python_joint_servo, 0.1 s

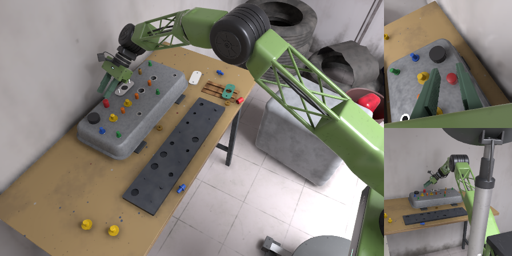R joints 8 62 58 56 66 -110, 1150 40 148, 20 74 -64, 97 -26 0, 29. Torso joints 623. Camera 459 569 933, 31 -55 -77, -87 -49 0
arm.servo_j([0.132, 1.074, 1.017, 0.979, 1.152, -1.915])
arm.gripper.move(0.029)
torso.move(0.623)

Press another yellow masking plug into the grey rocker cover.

arm.servo_j([0.131, 1.074, 1.018, 0.979, 1.151, -1.915])
